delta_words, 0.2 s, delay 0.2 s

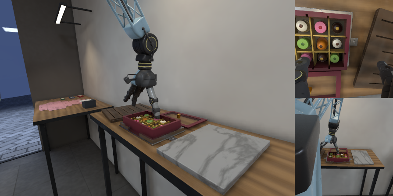R -25 166 659, -8 99 11, -59 -13 80, 152, tips 0 -93 176, 30 123 159, 0 91 178, -30 125 156. Camera 232, -1 18 98, 100 6 0

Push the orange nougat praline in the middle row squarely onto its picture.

R left 30 up 9 away 6 tipaway 0 close 1t500500500i500502498m500499500r500500500
